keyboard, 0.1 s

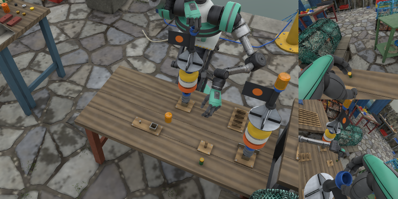R 223 879 1264, 1 100 0, 28 0 -96, 28, tips 14 25 124, 24 70 125, 6 68 125, -10 43 56, -22 41 51. L 277 1212 966, -42 90 -4, -8 1 100, 44, tips 15 -18 125, 24 -76 126, 6 -77 126, -10 -40 66, -21 -39 59. Base. Camera 1523, -1 76 65, 100 2 0

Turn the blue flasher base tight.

R> e5 x15 thumb 0 -4 2 index 0 2 0 middle 0 2 2 L> x1
